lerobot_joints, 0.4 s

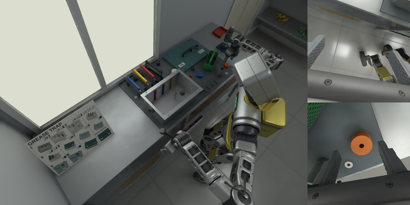R joints 112 131 -111 100 75 -88 13, 128 -613 87, 1 0 -100, -66 -75 0, 64. L joints -14 112 20 124 110 -64 14, 382 291 262, 24 -19 -95, -43 -90 7, 110. Torso joints 470. Base. Camera 372 624 1219, 16 -49 -86, -95 -33 1
{"right_j1.pos": 111.7, "right_j2.pos": 131.5, "right_j3.pos": -110.9, "right_j4.pos": 100.2, "right_j5.pos": 75.2, "right_j6.pos": -87.9, "right_j7.pos": 13.2, "right_grip.pos": 58, "left_j1.pos": -14.1, "left_j2.pos": 111.7, "left_j3.pos": 20.2, "left_j4.pos": 123.9, "left_j5.pos": 110.1, "left_j6.pos": -64.4, "left_j7.pos": 14.1, "left_grip.pos": 100, "t1.pos": 469.6, "forward.pos": 0.0, "left.pos": 0.0, "turn_left.pos": 0.0}

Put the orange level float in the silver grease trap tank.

{"right_j1.pos": 111.4, "right_j2.pos": 132.9, "right_j3.pos": -111.6, "right_j4.pos": 100.6, "right_j5.pos": 74.9, "right_j6.pos": -87.3, "right_j7.pos": 16.1, "right_grip.pos": 58, "left_j1.pos": -14.1, "left_j2.pos": 111.7, "left_j3.pos": 20.2, "left_j4.pos": 123.9, "left_j5.pos": 110.1, "left_j6.pos": -64.4, "left_j7.pos": 14.1, "left_grip.pos": 100, "t1.pos": 469.6, "forward.pos": 0.0, "left.pos": 0.0, "turn_left.pos": 0.0}
